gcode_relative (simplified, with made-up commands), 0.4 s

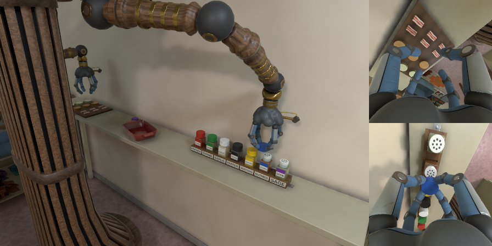R 510 -746 1015, -1 1 -100, -82 58 1, 40, tips 0 -30 178, 28 0 178, 0 30 178, -32 0 178. L 440 592 1034, 0 0 -100, 0 -100 0, 75, tips 0 47 179, 47 0 179, 0 -47 179, -47 0 179. Base. Camera -477 -1111 1531, 71 59 -39, 64 -77 1

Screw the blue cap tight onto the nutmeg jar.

T1 G91 G1 X1.1 Y-20.8 Z-2.2 A0.0 B0.1 C4.0 S25.6
T2 G91 G1 X-0.2 Y-0.4 Z0.3
